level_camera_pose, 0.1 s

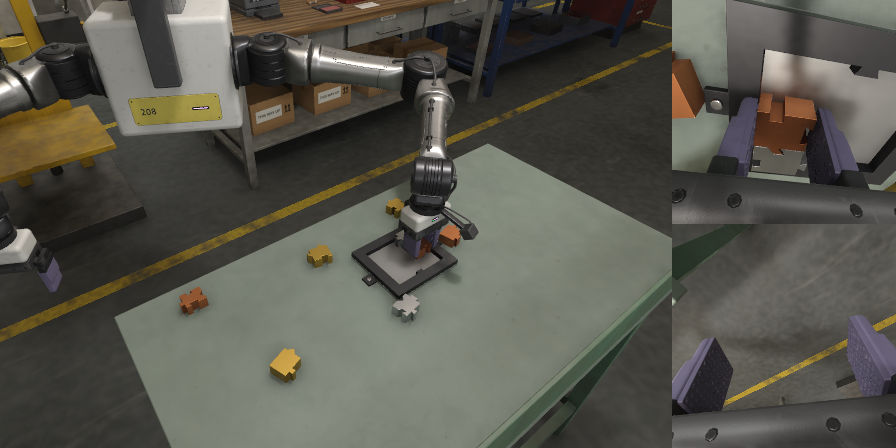R -556 591 529, 0 100 0, -99 0 -16, 94. L 182 657 703, 0 100 0, -81 0 -59, 41. Base. Camera 690, 0 65 76, 100 0 0
R361648382500600500401500484094 L545664426500600500419500441041 B500500500

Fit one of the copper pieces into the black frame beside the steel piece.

L545664426500600500419500442055
